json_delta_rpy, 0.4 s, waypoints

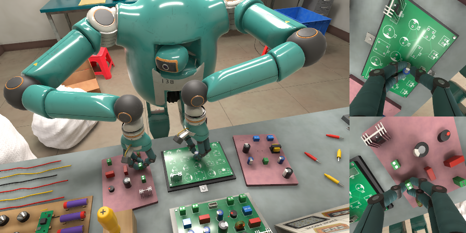R 396 -183 35, -1 -2 -100, -36 -93 2, 1, tips 0 -10 145, 12 12 147, -12 5 145. L 395 2 43, 4 4 -100, -88 -47 -5, 4, tips 0 12 144, 12 -9 146, -12 -9 146. Base. Camera 808 -127 594, -73 11 -67, 19 98 -4

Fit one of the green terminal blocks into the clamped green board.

{"right": {"position": {"x": 0.2, "y": -0.1, "z": 10.3}, "grip": 0.00, "thumb": {"thumb_x": 0.0, "thumb_y": 11.3, "thumb_z": -5.1}, "index": {"index_x": 0.0, "index_y": -13.0, "index_z": -5.0}, "middle": {"middle_x": 0.0, "middle_y": -4.2, "middle_z": -1.7}}, "left": {"position": {"x": 0.2, "y": -0.1, "z": -0.9}, "rotation": {"roll": 0.0, "pitch": -0.1, "yaw": 0.0}, "grip": 0.02, "thumb": {"thumb_x": 0.0, "thumb_y": 1.2, "thumb_z": 0.1}, "index": {"index_x": 0.0, "index_y": -0.9, "index_z": 0.0}, "middle": {"middle_x": 0.0, "middle_y": -1.0, "middle_z": 0.1}}}
